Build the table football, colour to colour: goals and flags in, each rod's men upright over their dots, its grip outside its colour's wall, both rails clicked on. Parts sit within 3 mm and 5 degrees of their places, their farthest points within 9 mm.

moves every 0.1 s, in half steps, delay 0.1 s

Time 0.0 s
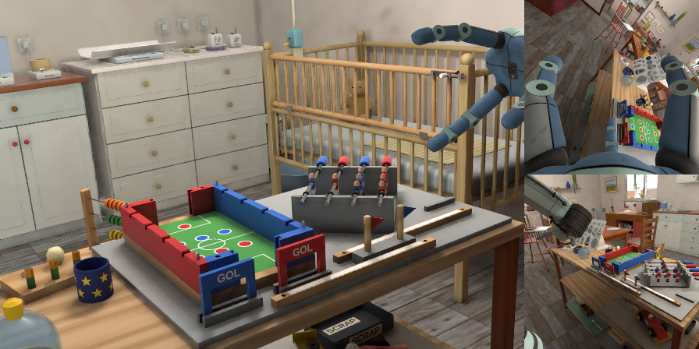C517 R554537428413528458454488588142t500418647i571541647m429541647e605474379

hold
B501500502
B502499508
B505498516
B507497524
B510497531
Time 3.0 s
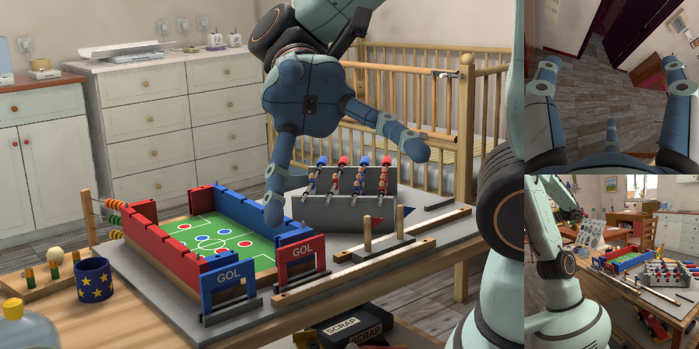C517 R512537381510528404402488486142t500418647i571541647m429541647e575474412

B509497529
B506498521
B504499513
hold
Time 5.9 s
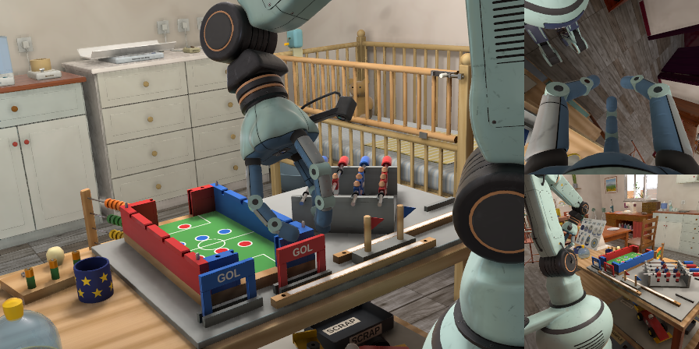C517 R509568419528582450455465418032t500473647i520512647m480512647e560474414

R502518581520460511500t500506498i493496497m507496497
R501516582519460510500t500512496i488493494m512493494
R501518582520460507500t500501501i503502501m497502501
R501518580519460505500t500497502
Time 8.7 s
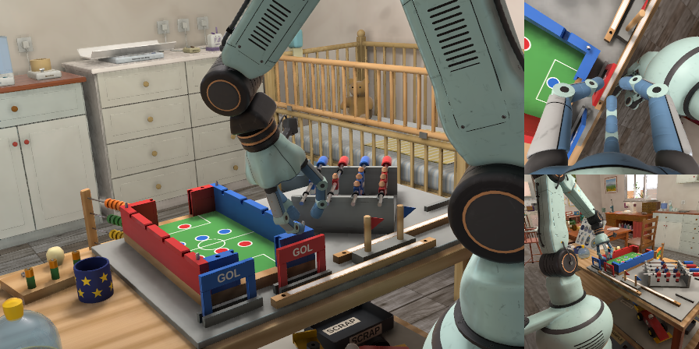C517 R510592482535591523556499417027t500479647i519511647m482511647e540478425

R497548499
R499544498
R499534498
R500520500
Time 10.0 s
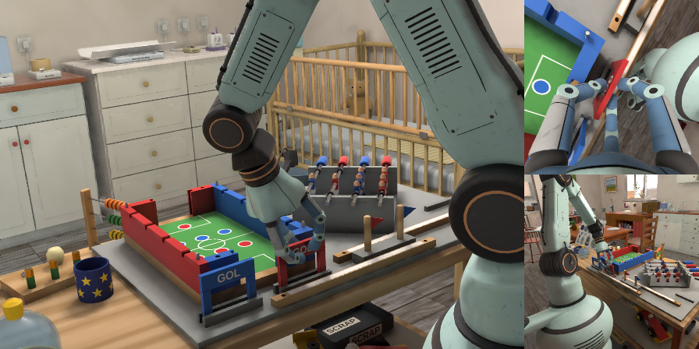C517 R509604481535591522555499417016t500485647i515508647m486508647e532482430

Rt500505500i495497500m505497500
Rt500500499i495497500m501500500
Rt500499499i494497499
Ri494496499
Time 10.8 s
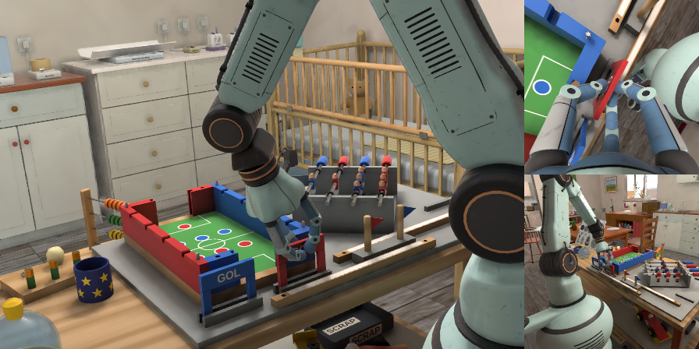C517 R509604482535591522555499417005t500486646i506506646m492506645e532482430

Ri476483479m523484481
R500490500i477483479m522484482
R500472500i477482480m521484482
R497446502501504502500
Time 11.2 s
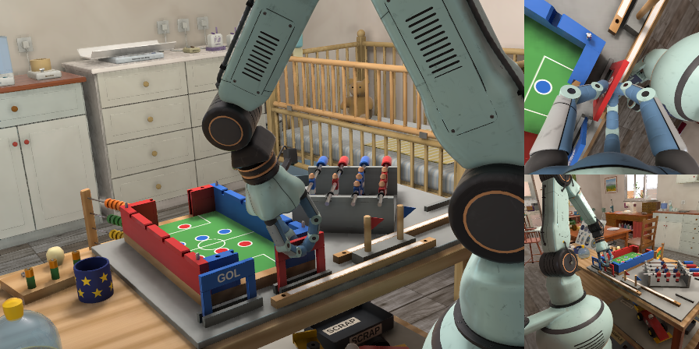C517 R509602482535591523555500417003t500487646i505505645m494505644e532481430

R493420508503510505500
R482408524505528513500
R465414547509550525500t500523486i478481480m521483482
R451430564511568531500
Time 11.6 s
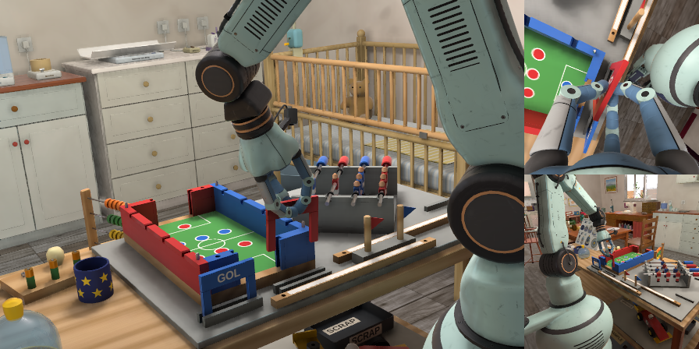C517 R506585485530593520541506409002t500487646i505505645m494505644e541478426

R445446570511578531500
R443460574509584532500
R441470575507586533500i479480480m520483483
R443476574502586531500
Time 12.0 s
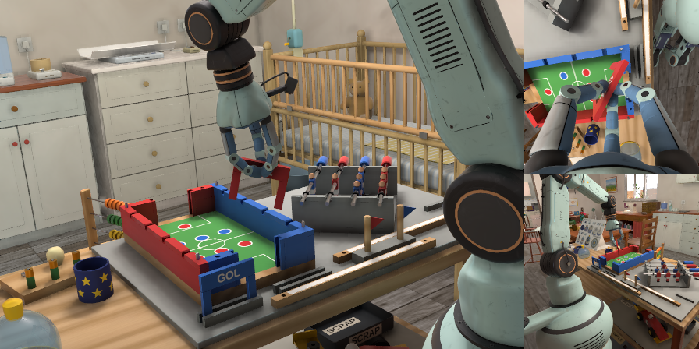C517 R493573500517598512481515403002t500487646i505505645m494505644e538479432

R443480574498586529500
R442484576495588528500
R442490576491588526500
R442494576488590523500
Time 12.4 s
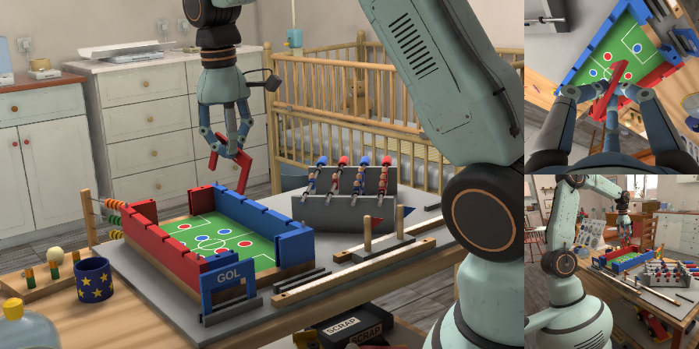C517 R478569518499600502418500442002t500487646i505505645m494505644e530486449

R440496577485590522500t500524485i480480480m519483483
R440500577481590520500
R441504575476590518500t500523486i475484478m524485480
R443510574473588518500
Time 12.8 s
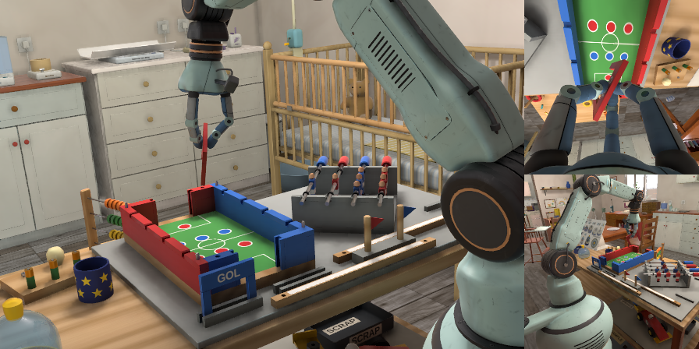C517 R466569532485599494401485498002t500487646i505505645m494505644e525494463

R441514575469586515500
R443520574467582512500
R447526569466576510500
R453534559470566508500
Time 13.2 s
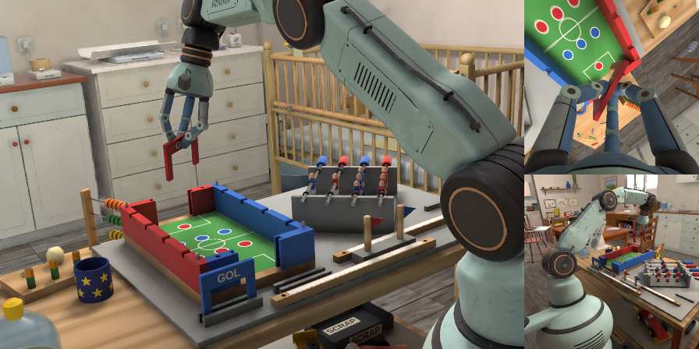C517 R452572550468593484427486566002t500487646i505505645m494505644e520517486

R466540545476548507500
R478538526484530504500
R489532513492514502500
R495522503
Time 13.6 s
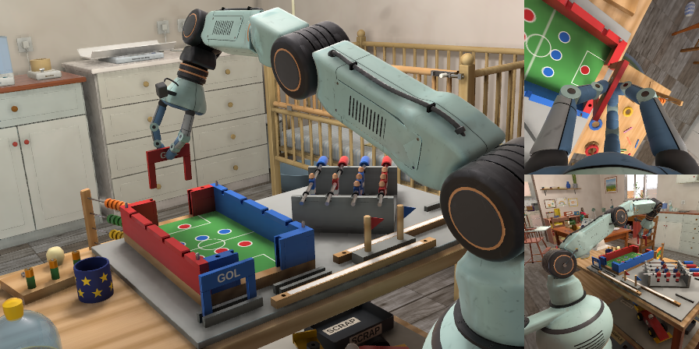C517 R447579556461590481445494584002t500487646i505505645m494505644e519531495

R498512501501502502500
R500504500
hold
hold
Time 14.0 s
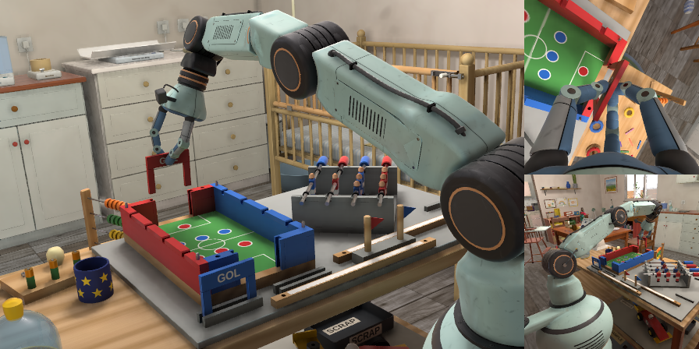C517 R447582556460590481447494584002t500487646i505505645m494505644e519531495

hold
R500508500500498500500
R501514502
R501520502499498498500
R502522499
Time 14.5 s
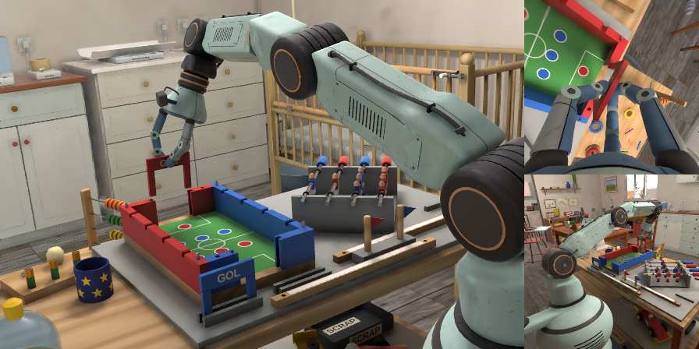C517 R447583556460590481446494584002t500487646i505505645m494505644e518532495

R500518500
R500508500
R500506500
hold
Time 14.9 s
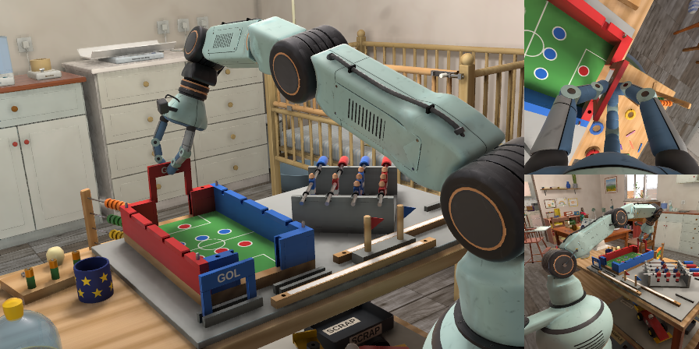C517 R447587556461590481445494584002t500487646i505505645m494505644e518533495

hold
hold
R498516501
R498534504501502497500
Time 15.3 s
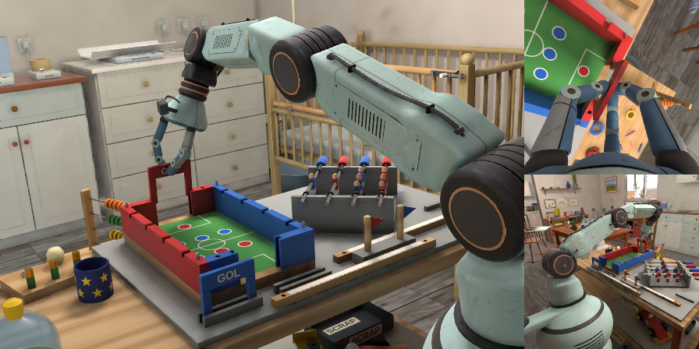C517 R447587556461590481445494584002t500487646i505505645m494505644e518533495

R496540505
R498538504
R499534503i476482478
R500530500
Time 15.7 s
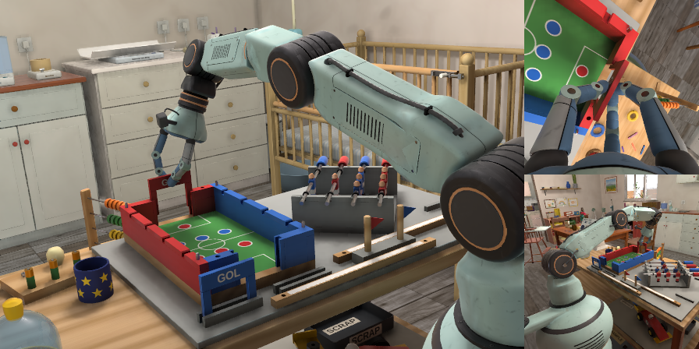C517 R446595557462591481446495584002t500487646i505505645m494505644e517536496

R500522500
R498516501
hold
R500508500
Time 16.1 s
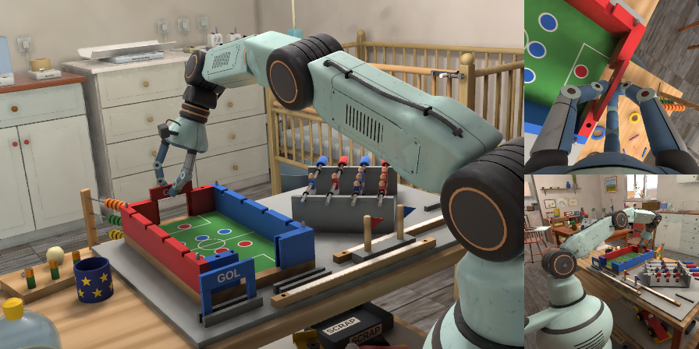C517 R446599557462590481446495584002t500487646i505505645m494505644e517536496

hold
hold
hold
R500504500t500520488i478484480m521486482
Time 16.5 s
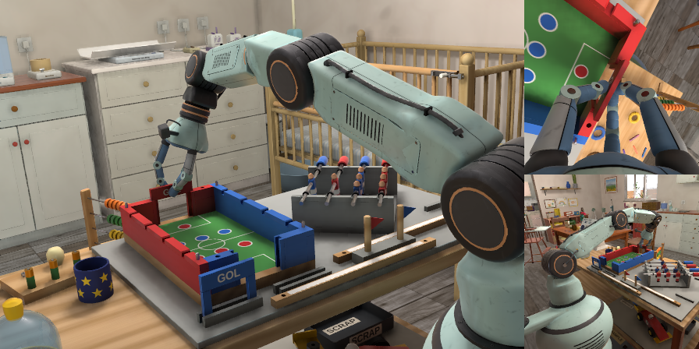C517 R446599557462590481446495584002t500487645i505505645m495505644e517536495

R500500500t500510495i489492492m510493493
Rt500499500i501500500m499500500
R500500500t500497500i502501500m498501500
Rt500496500i504502500m497502500
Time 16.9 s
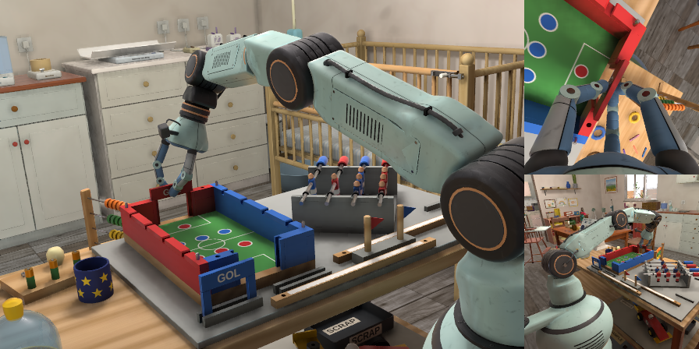C517 R446599557462591481446495584007t500485646i507507646m493507645e517535495

R500500500t500493500i509504500m492503501
Ri512504500m490504501
Rt500498501i509503501m492503502
R500496500t500499500m494502501
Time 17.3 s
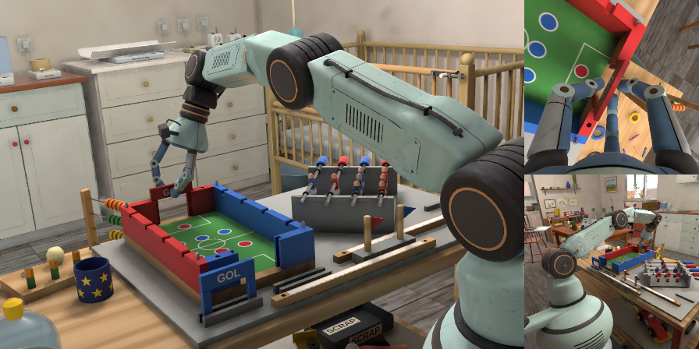C517 R446599557462591481446495584023t500479646i517510646m484510646e517535495

R500482500
R502466496t500499500
R509454472498500501500
R520454443498498504500
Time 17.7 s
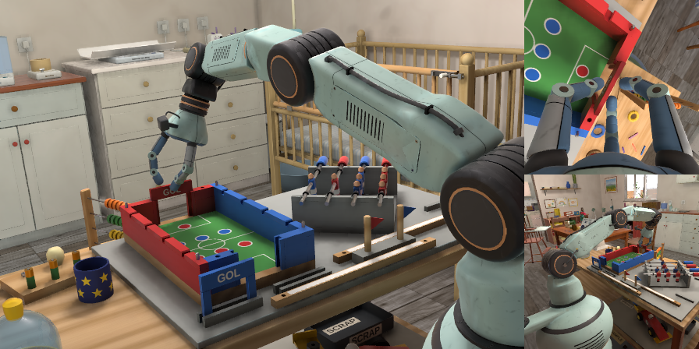C517 R447594556462591481446495584027t500479646i518511646m481511646e517534495

R533464408496498505500
R545480380493500504500m507489497
R547488372493500504500m504491498
R545496376493498504500m501497499
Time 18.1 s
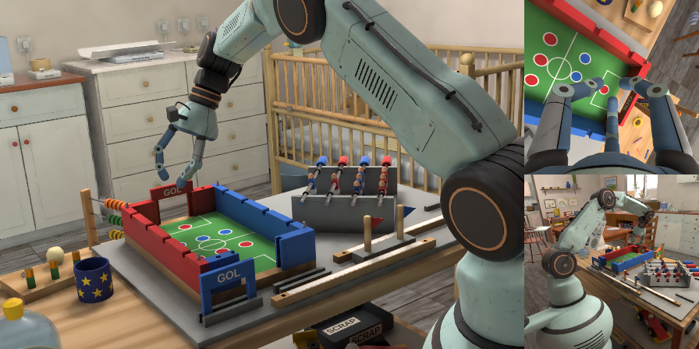C517 R454587536458588478446495584027t500478646i518511646m481513647e521509480

R545498376493498504500m499499500
R546498375493498504500
R545498376493498504500
R544500379492498502500
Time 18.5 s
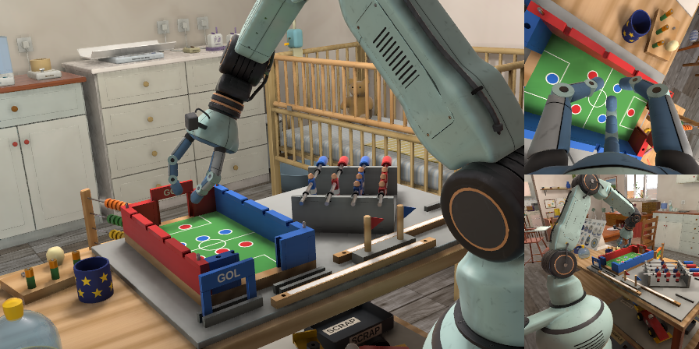C517 R464587509455586475446496584027t500478646i518511646m481511646e528492461

R543502377492498502500
R543504377491498505500
R541504385493498504500
R538506396493498504500
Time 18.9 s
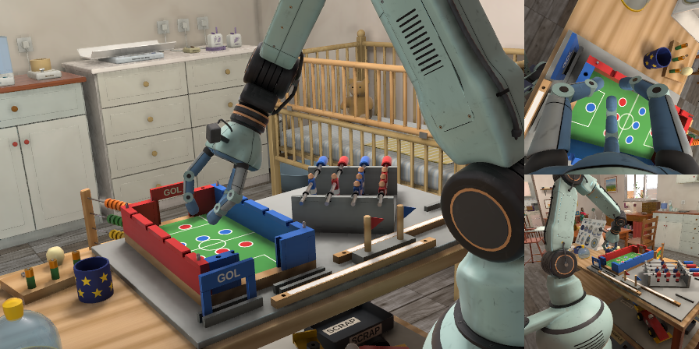C517 R474587480452582470445498584027t500478646i518511646m481511646e537481440

R533508412495498503500
R525508435497498502500
R514514460
R506518483497498499500
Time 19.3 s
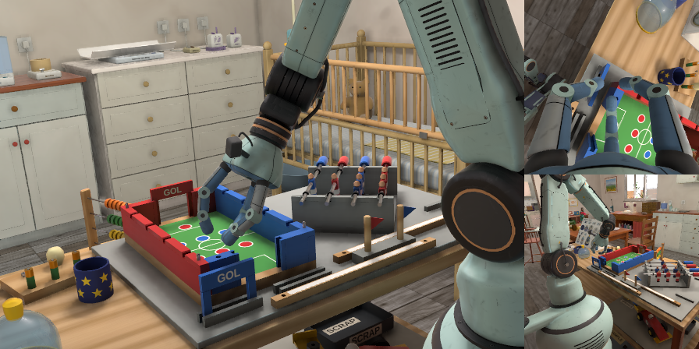C517 R480589466450581468444499583027t500478646i518511646m481511646e542478432

R501514497
hold
R500500500
hold
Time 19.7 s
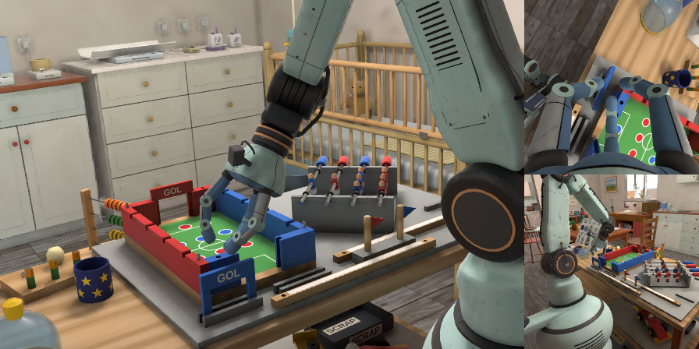C517 R480591465451581467444500583027t500478646i518511646m481511646e541478433

R500502500
R500516500
R500534500501500502500
R500546500
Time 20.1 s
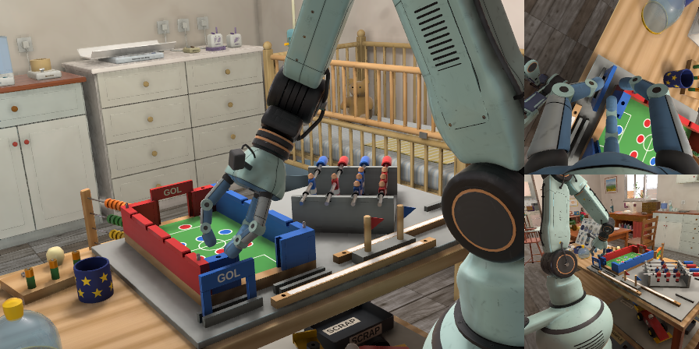C517 R480594465451581467444500583027t500478646i518511646m481511646e540479434

R500550500
R500540500
R500526500
R500512500
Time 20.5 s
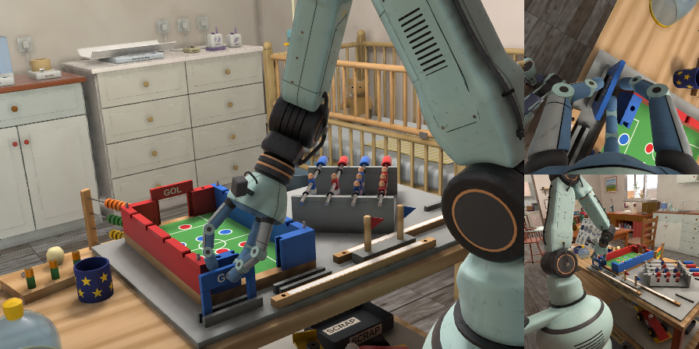C517 R480603465450580467444499583027t500478646i518511646m481511646e534482441

hold
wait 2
Rt500505500i497498500m504498500
R500498500
Ri496497500
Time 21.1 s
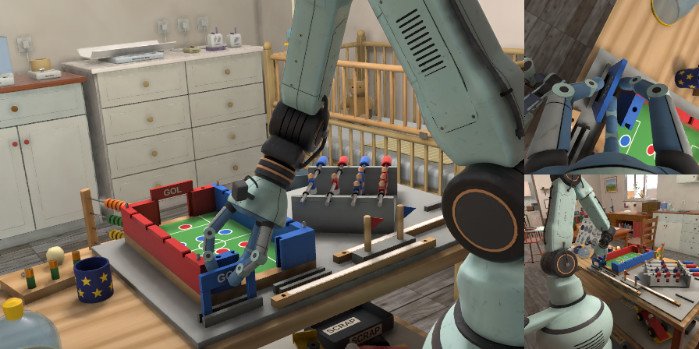C517 R480604465450580467444499583026t500479646i518511646m482511646e534482441

Rt500505500i496497500m504498500
Ri496498500m504498500
Rt500505500i496498500m504498500
Rt500499500i496497500m504497500
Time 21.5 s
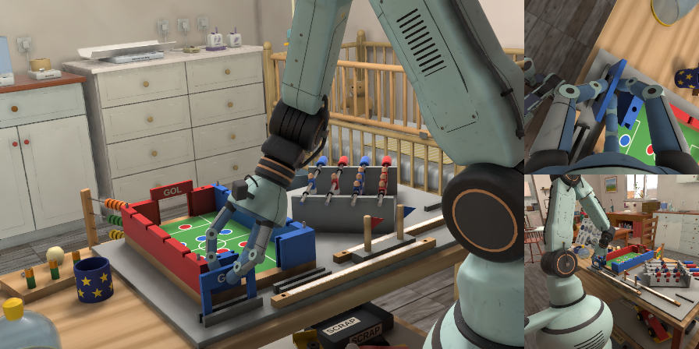C517 R480604465450580467444499583015t500485647i513508647m486508646e534482441

Rt500499500i501500500m504497500
Rm505497500
Rm505497500
Rt500502499i499499499m502499499
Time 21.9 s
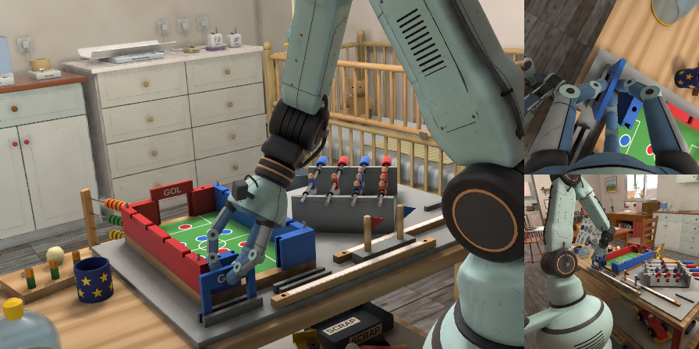C517 R480604465450580467444499583012t500484647i512507647m490506647e534482441

Rt500511495i487492493m511492492
Rt500520489i477486485m521486483
Rt500525485i473484479m527483476
R498492501i478485482m524483479
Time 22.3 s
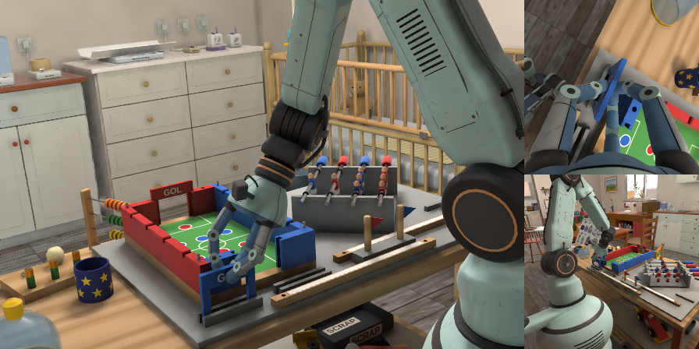C517 R480604465450580467444499583003t500487646i506505644m495505645e534482441

R499480503i479485483
R502460503i477485481m522483480
R504436507t500523486
R512422521500502500500
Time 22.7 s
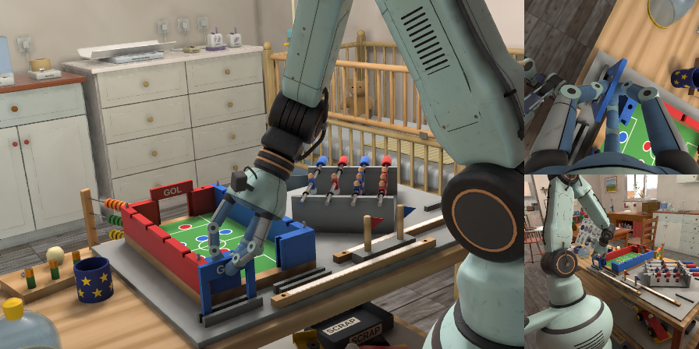C517 R480599465450580467444499583003t500487646i506505644m495505645e537480438

R525416544
R534432561499502498500m525484478
R537456569497504499500
R534480564
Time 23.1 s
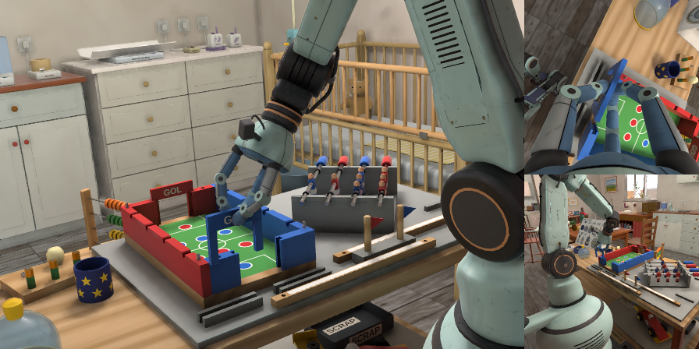C517 R485582474450581468445499584002t500487646i506505644m495505645e544477432

R528498553500502500500
R518508536
R510514517
R503514505
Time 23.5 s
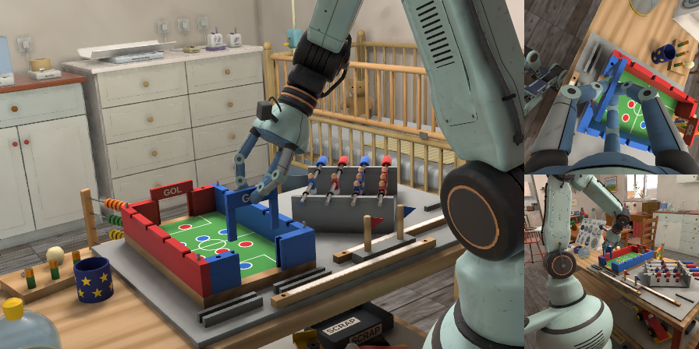C517 R491581486450580468447500585002t500487646i506505644m495505645e544478440

R500510500
R499506498
hold
R500500500
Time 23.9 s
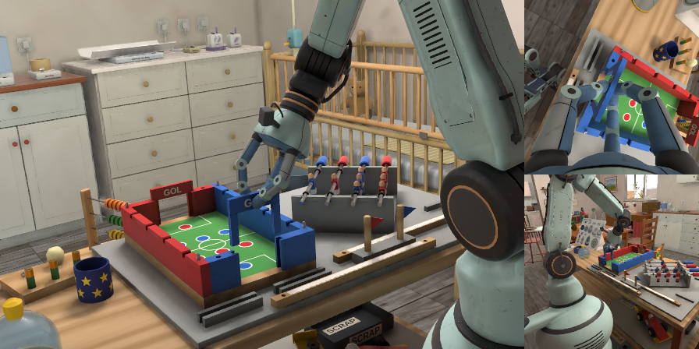C517 R492583486450580468447500585002t500487646i506505644m495505645e543479440

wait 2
R500506500497500499500
R500514500496500498500
R499518503
R498518501
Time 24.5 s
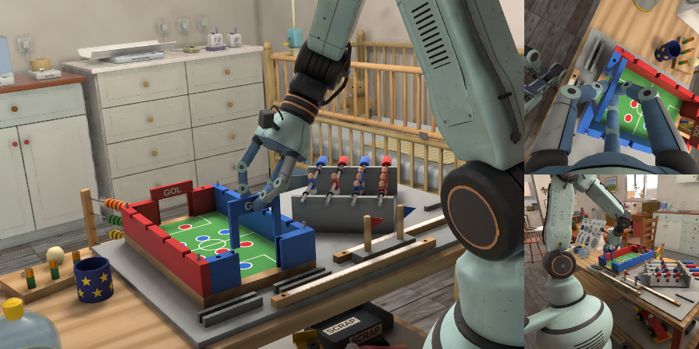C517 R492584486450580467447502585002t500487646i506505644m495505645e542479442

R500516500
R500512500
hold
hold
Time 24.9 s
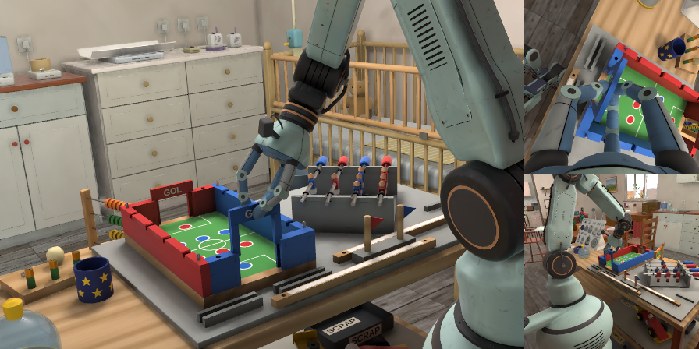C517 R491587486450580467447502585002t500487646i506505644m495505645e541480444

hold
R502518499
R502536499498498501500
R501540502
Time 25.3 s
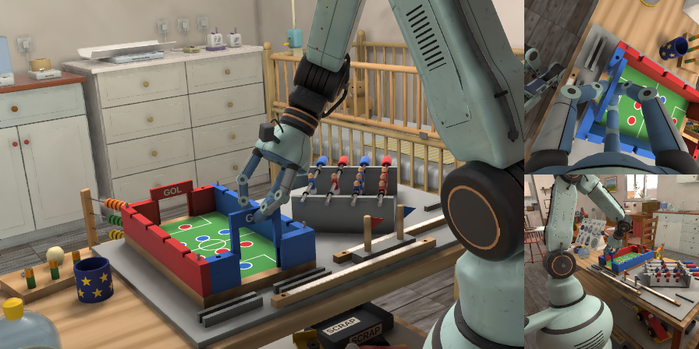C517 R492590486451580467446502584002t500487646i506505644m495505645e541480445

R501538502
R500534500
R500528500
R500522500
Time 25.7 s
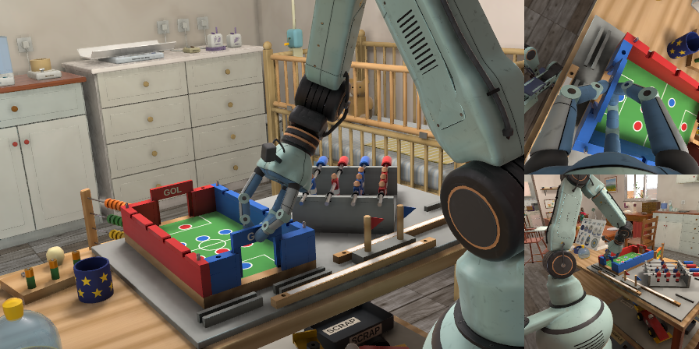C517 R492598486450580466446503584002t500487646i506505644m495505645e538483451

R500516500
R500510500t500522486
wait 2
R500504500t500512494i488492492m513491491
R500500500t500500501i499500500m501500500
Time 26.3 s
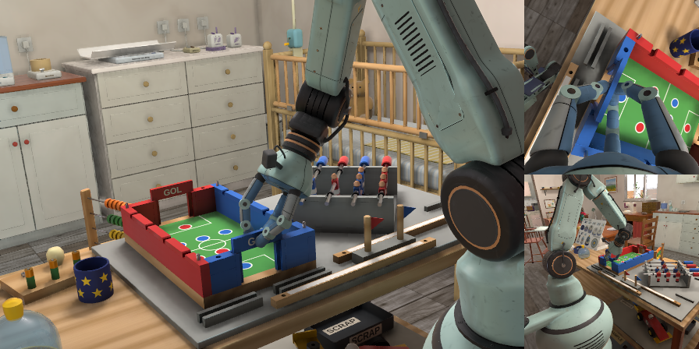C517 R492600486450580466446502584002t500488645i506505644m496506645e537484452

Rt500498500i502501500m498501500
Rt500496500i503502500m497502500
Rt500494499i506503500m492503500
Rt500493500i507502502m491503501
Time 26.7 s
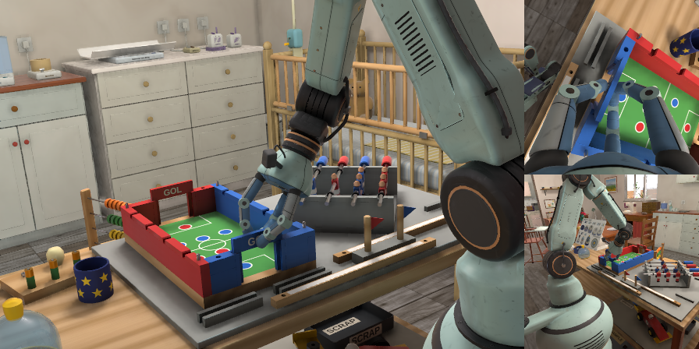C517 R492600486451580466446502584009t500484646i508507644m493508645e537484452

Rt500497500i507502502m492502501
Rt500500501m495501501
R500496500i503501501
R500484500
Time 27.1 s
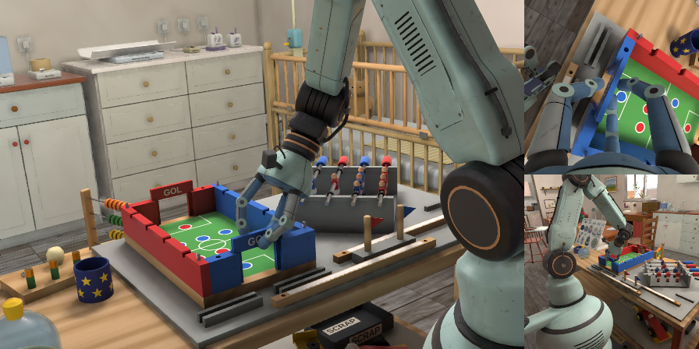C517 R492600486451580466446502584022t500480646i515509646m484510646e537484452

R504468502500502500500m499500500
R521456509497512490500i501500500
R544454517493526479500
R569466528489542469500
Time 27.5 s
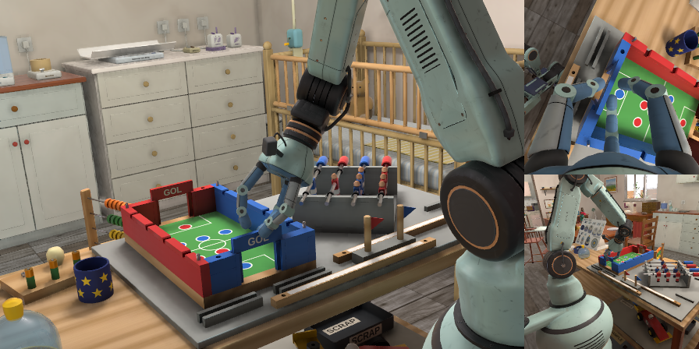C517 R494593487451581467449505586023t500480647i517510646m483510646e540481448

R590482537487554461500m499500500
R600492542487562457500
R600496542490564458500
R600498542493566460500
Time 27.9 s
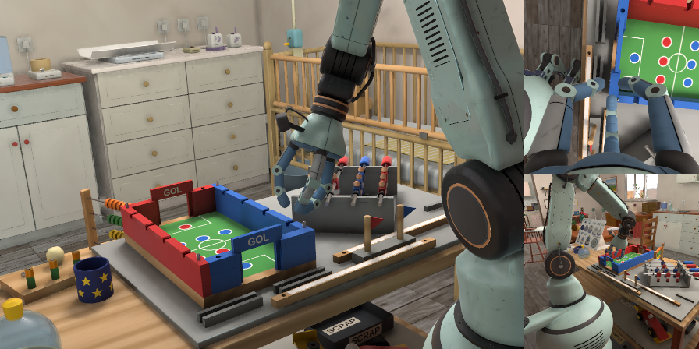C517 R512589495463590476488521597024t500480647i517510646m483510646e546478443

R600498542496568461500
R600500542500568463500
R597502542504568466500
R591504538506564469500
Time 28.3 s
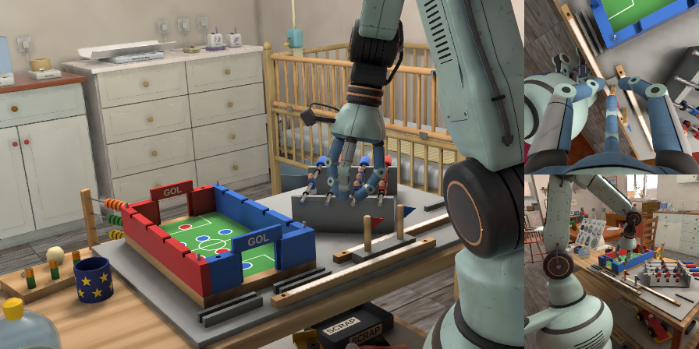C517 R537588506482598489548519586024t500480647i517510646m483510646e551477442

R584506535508558473500
R570508530508550477500
R551512522507538484500
R530516513504522491500
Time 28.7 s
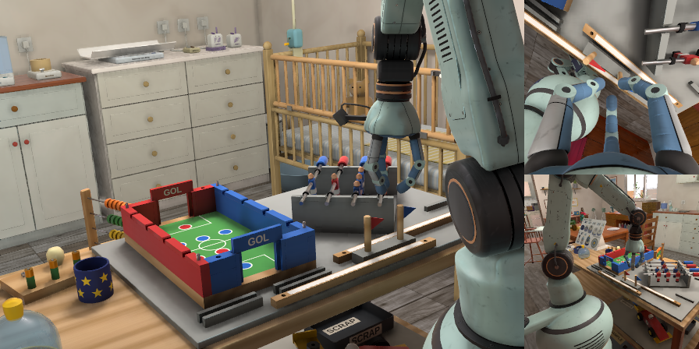C517 R554589513496600498580504559024t500480647i517510646m483510646e552477444

R512518505502508496500
R503512501
hold
hold
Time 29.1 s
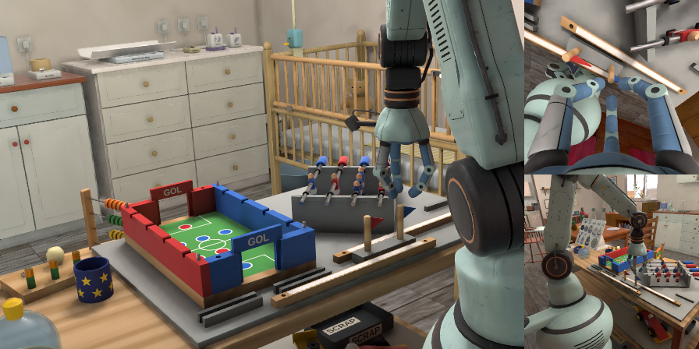C517 R556592514498600500584502554024t500480647i517510646m483510646e552477445

R498514501501500497500
R498528501
R498536501501498497500
R500536500
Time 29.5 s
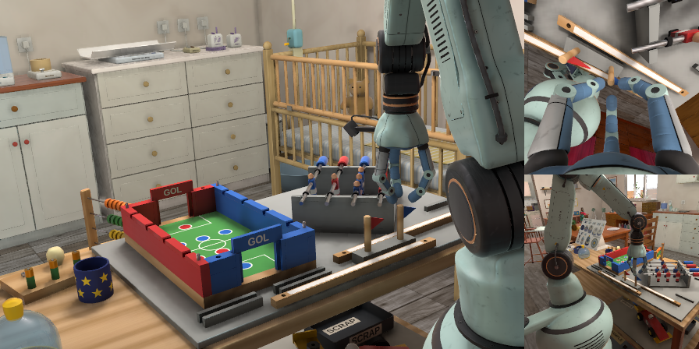C517 R556595515500600500584500554024t500480647i517510646m483510646e552478447

R500530500
R500520500
hold
hold
